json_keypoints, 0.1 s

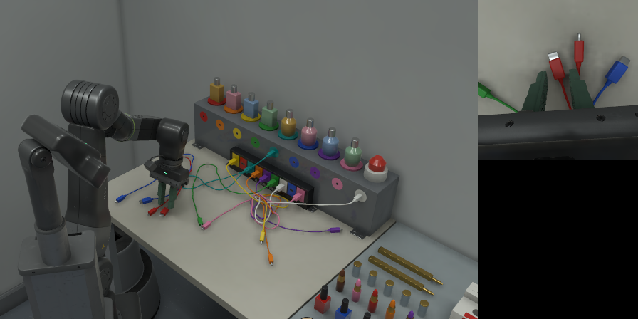R 359 -234 33, -17 16 -97, 69 72 0, 27. Base. Camera -969 -167 1068, 81 -18 -55, -20 -98 2
{"arm": {"points": [379.4, -253.0, 150.1, 343.0, -250.6, 33.4, 375.3, -216.8, 33.4]}, "base": [0.0, 0.0, 0.000]}

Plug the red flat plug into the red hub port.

{"arm": {"points": [376.6, -250.8, 137.6, 340.4, -248.6, 20.9, 372.7, -214.8, 20.9]}, "base": [0.1, -0.1, 0.000]}
